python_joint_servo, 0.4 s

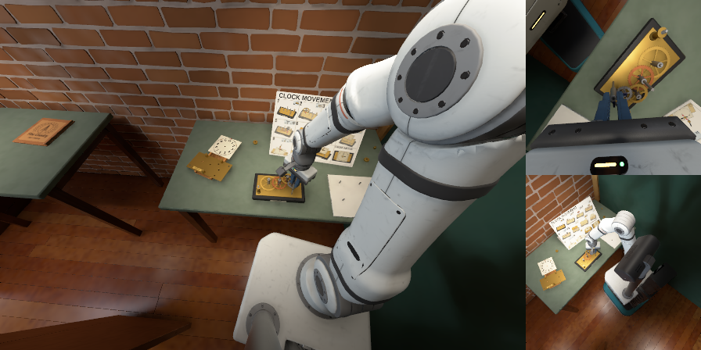R joints -25 11 138 1 31 58, 366 143 125, -1 0 -100, 56 83 0, 12. Torso joints 469. Base. Camera -8 169 708, 53 15 -83, 27 -96 0
arm.servo_j([-0.433, 0.193, 2.403, 0.013, 0.548, 1.014])
arm.gripper.move(0.012)
torso.move(0.469)
base.move(0.000, 0.000, 0.000)

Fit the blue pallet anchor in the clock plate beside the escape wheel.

arm.servo_j([-0.439, 0.208, 2.411, -0.007, 0.519, 1.037])
arm.gripper.move(0.000)
